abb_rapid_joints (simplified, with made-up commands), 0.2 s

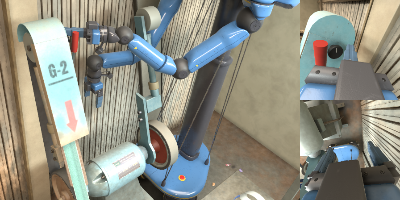R joints 0 22 78 0 -100 0, 568 -217 894, 0 0 -100, 0 -100 0, 94. L joints -30 40 87 1 -35 -1, 738 -172 1338, 86 -51 3, -51 -86 0, 0. Torso joints 763. Camera 1336 835 1952, -59 -52 -61, -73 66 15
T_ROB_R: MoveAbsJ [0.1,21.5,78.0,0.0,-99.5,0.0], v10, fine, tool0;
T_ROB_R: g_MoveTo 94.0;
T_ROB_L: MoveAbsJ [-30.3,40.1,86.5,0.9,-34.9,-0.7], v10, fine, tool0;
T_ROB_L: g_MoveTo 0.0;
Set_torso [762.5];

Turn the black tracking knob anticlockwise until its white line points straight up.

T_ROB_R: MoveAbsJ [0.0,21.4,78.2,0.0,-99.6,0.0], v10, fine, tool0;
T_ROB_L: MoveAbsJ [-30.1,34.3,97.7,1.1,-40.3,-0.8], v300, fine, tool0;
T_ROB_L: g_MoveTo 40.0;
